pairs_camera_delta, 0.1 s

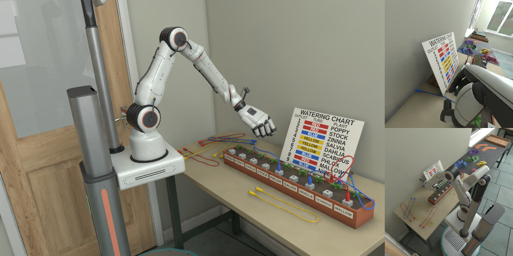R 378 35 1667, 39 76 52, 63 20 -75, 10, tips 24 44 154, 25 90 156, 9 62 105, -14 57 93, -30 56 84. Base. Camera 1558, -10 -94 -33

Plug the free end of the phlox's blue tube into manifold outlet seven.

position x=+14 y=+41 z=-10 rotation rx=-4.8 ry=+1.4 rz=+7.5 grip=-4 thumb thumb_x=+1 thumb_y=+4 thumb_z=-2 index index_x=+0 index_y=-5 index_z=-2 middle middle_x=-1 middle_y=+0 middle_z=-2 ring ring_x=+0 ring_y=+0 ring_z=-2 little little_x=+0 little_y=+1 little_z=-2 | base forward=+0 left=+0 turn_left=+0.0
